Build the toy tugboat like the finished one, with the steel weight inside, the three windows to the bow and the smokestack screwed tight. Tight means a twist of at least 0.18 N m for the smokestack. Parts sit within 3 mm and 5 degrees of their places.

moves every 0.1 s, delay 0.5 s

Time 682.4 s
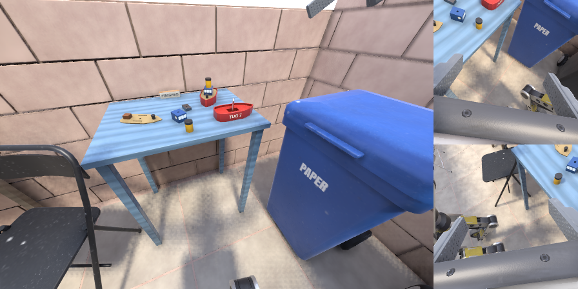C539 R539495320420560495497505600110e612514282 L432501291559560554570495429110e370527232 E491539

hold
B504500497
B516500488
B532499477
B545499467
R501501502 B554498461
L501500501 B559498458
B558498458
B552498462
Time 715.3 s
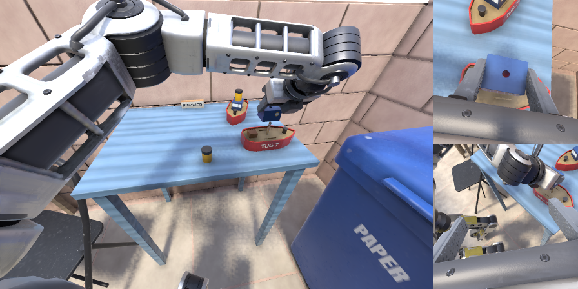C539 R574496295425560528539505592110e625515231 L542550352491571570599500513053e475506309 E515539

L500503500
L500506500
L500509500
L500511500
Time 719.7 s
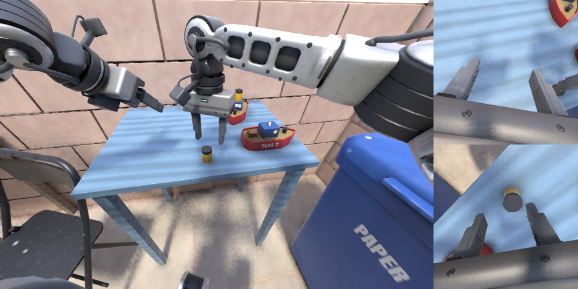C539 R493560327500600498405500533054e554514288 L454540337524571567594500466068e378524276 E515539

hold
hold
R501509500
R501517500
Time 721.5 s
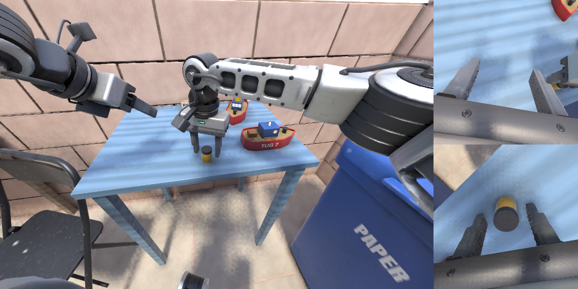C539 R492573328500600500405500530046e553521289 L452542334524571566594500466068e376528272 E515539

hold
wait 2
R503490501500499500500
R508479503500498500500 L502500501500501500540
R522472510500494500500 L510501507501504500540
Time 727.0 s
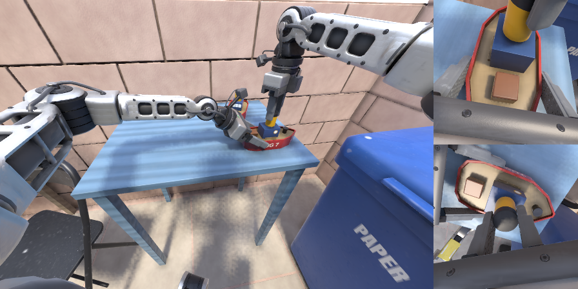C539 R544556350501600500573499568030e573513286 L538574349583555513515500401088e426533317 E515539

R499501500500556500500
R499501500500555500500
R499501501500555500500e498495498
R499501501500556500500
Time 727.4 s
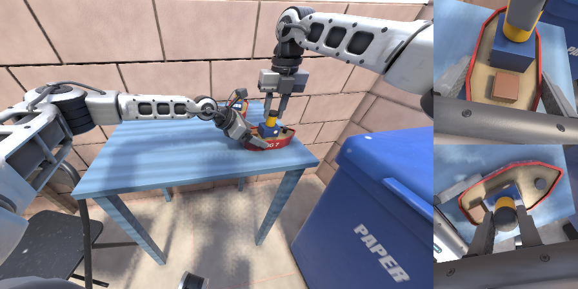C539 R544556350501600499599499483030e573512286 L538574349583555513515501401088e426533317 E515539

R499501501500556500500
R500501501500555500500
R500501500500555500500
R500501500500554500500
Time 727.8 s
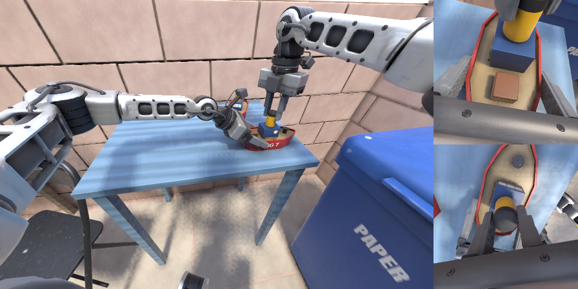C539 R544556350500600499555499417030e572511285 L538574349583555513515501401088e426533317 E515539

R500501500500544500500
R499501500500530500514 L500500500
R499501500500506500500
R499501500500482500500
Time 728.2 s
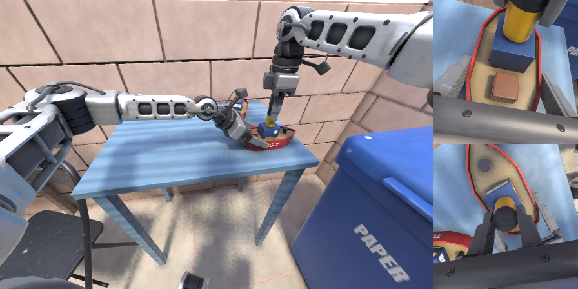C539 R544556350499600499478499403030e572510285 L538574349583555513515500401088e426533317 E515539

R501499500500462500500
R501499500500450500500
R501500500500445500500
R500501500500444500500
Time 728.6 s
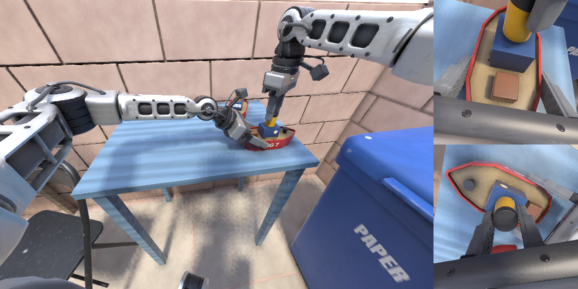C539 R544556350499600499430499429043e572509284 L538574349583555513515501401088e426533317 E515539

R500500500501444500500
R501500500501444500500
R501500500500444500500
R500500500500443500500
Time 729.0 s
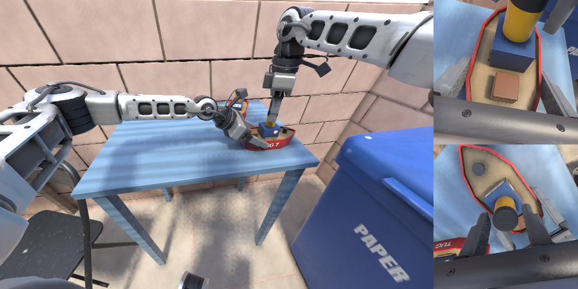C539 R544556350499600499481499402044e572510285 L538574349583555513515501401088e426533317 E515539

R500500500500443500500
R501500500501444500500
R500500500500444500500
R500500500500444500500
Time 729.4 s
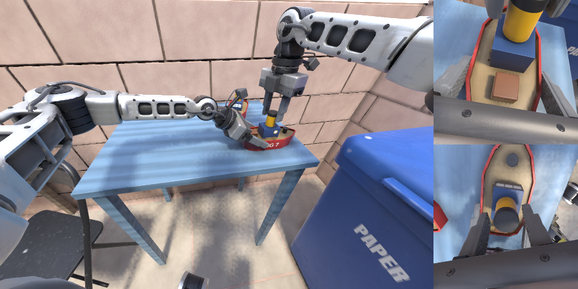C539 R544556350500600499559500419044e572511285 L538574349583555513515501401088e426533317 E515539

R500500500500444500500
R500500500500444501500
R500500500500443500500
R500500500500443500500
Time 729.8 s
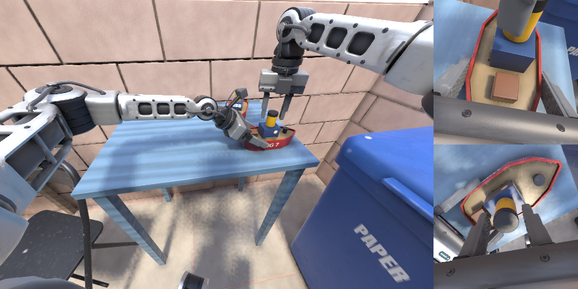C539 R544556350500600500599500489044e573512285 L538574349583555513515501401088e426533317 E515539

R500500500500444500500
R500500501500444500500
R500500500500444500500
R500500500500444500500
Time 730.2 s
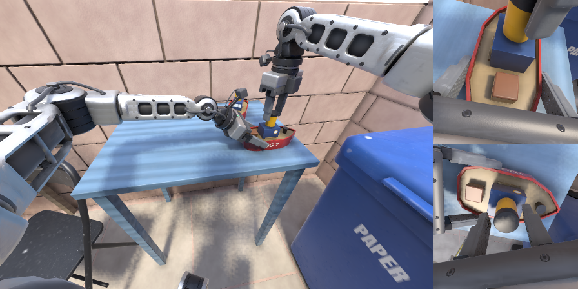C539 R544556350500600500575500566044e573513286 L538574349583555513515501401088e426533317 E515539

R500500500500444500500
R500500500500443500500
R500500500500443500500
R500500500500444500500
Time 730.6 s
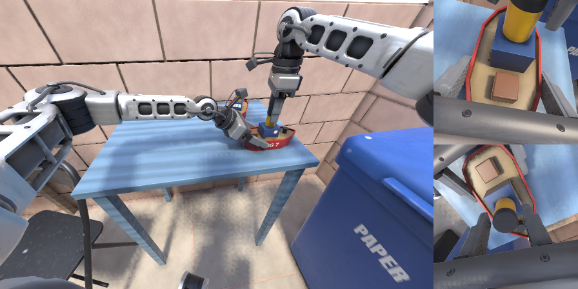C539 R544556350500600500503500600044e574514286 L538574349583555513515500401088e426533317 E515539

R500500500500444500500
R500500500500445500500
R500500500500455500500
R500500500500468500500
